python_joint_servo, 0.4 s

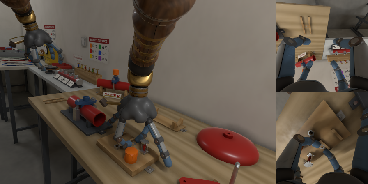R joints 55 49 -119 82 48 -64 49, 561 -244 900, 0 0 -100, 100 0 0, 21, tips 0 -20 163, 146 0 158, 0 20 163, -146 0 157. L joints -63 49 127 123 -16 -75 -120, 499 405 1087, 39 15 -91, -70 69 -19, 110, tips 0 65 179, 64 0 179, 0 -65 179, -65 0 178. Torso joints 721. Base. Camera 199 -593 1238, 69 67 -29, 71 -69 9
right.servo_j([0.963, 0.863, -2.069, 1.440, 0.837, -1.111, 0.847])
right.gripper.move(0.021)
right.move_thumb(0.000, -0.020, 0.163)
right.move_index(0.146, 0.000, 0.158)
right.move_middle(0.000, 0.020, 0.163)
right.move_ring(-0.146, 0.000, 0.157)
left.servo_j([-1.097, 0.849, 2.217, 2.149, -0.278, -1.306, -2.101])
left.gripper.move(0.110)
left.move_thumb(0.000, 0.065, 0.179)
left.move_index(0.064, 0.000, 0.179)
left.move_middle(0.000, -0.065, 0.179)
left.move_ring(-0.065, 0.000, 0.178)
torso.move(0.721)
base.move(0.000, 0.000, 0.000)

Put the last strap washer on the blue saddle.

right.servo_j([0.963, 0.862, -2.070, 1.436, 0.835, -1.109, 0.846])
right.gripper.move(0.000)
right.move_thumb(0.000, -0.014, 0.161)
right.move_index(0.140, 0.000, 0.162)
right.move_middle(0.000, 0.013, 0.160)
right.move_ring(-0.140, 0.000, 0.162)
left.move_thumb(0.000, 0.064, 0.179)
left.move_index(0.065, 0.000, 0.179)
left.move_ring(-0.065, 0.000, 0.179)
